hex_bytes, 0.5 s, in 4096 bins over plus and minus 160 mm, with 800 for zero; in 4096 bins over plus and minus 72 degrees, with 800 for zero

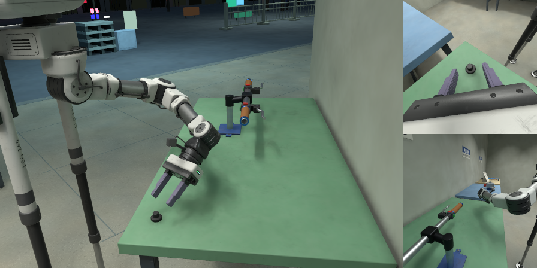R -129 523 818, -57 58 -58, -71 0 70, 56. Base. Camera 578, -2 38 92, 100 4 0

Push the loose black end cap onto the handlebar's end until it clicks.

7BF7E08A2803805805946800800800
